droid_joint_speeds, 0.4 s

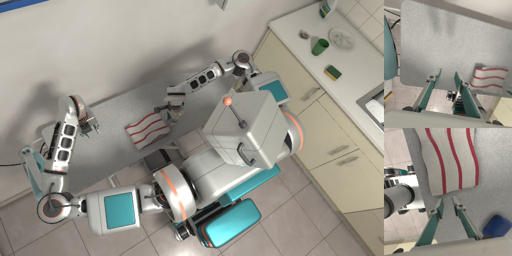R joints 98 4 -99 100 -115 97 -30, 420 50 927, 0 1 -100, 99 10 0, 27. L joints 90 72 -74 108 -126 125 -3, 479 431 1030, 1 -9 -100, 5 -99 9, 41. Torso joints 289. Camera -42 426 2141, 28 -34 -90, -50 -85 17

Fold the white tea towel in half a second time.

[-0.01, -0.11, -0.05, -0.58, 0.06, 0.01, -0.54, 0.81, 0.01, 0.00, 0.00, 0.00, 0.00, 0.01, 0.00, 0.72, -0.002]
